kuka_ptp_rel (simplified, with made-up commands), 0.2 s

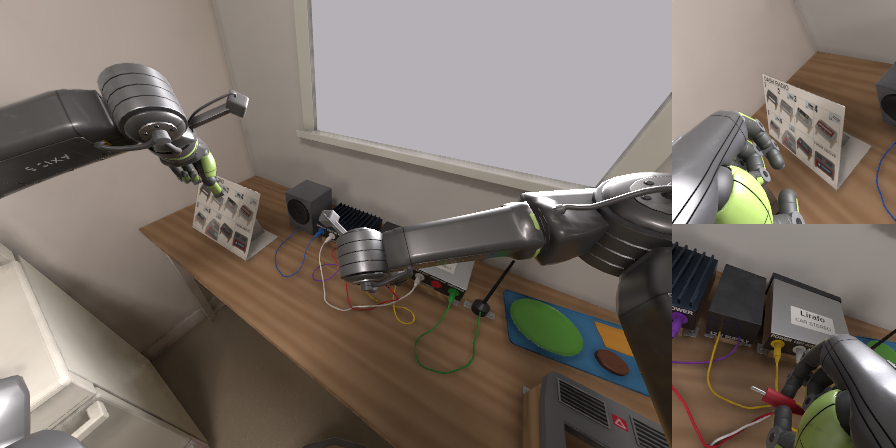R joints 105 11 -104 113 -112 98 -34, 440 -6 859, 15 14 -98, 75 -66 2, 0, tips 18 36 105, 19 56 107, 7 45 63, -10 43 56, -22 42 51. L joints 132 65 -105 117 -108 97 -89, 464 340 1036, 18 -4 -98, -72 -68 -10, 10, tips 17 -29 106, 18 -65 108, 6 -43 74, -10 -40 66, -21 -39 60. Torso joints 286. Base. Head 11 38. Camera 106 19 1267, 77 15 -62, 19 -98 0

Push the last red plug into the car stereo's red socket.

R: PTP_REL {A1 -1.17, A2 1.56, A3 -1.53, A4 0.04, A5 0.72, A6 2.26, A7 6.16}
R: GRIP(0.2)
L: PTP_REL {A1 -0.06, A2 0.05, A3 -0.04, A4 0.08, A5 -0.07, A6 -0.06, A7 0.06}
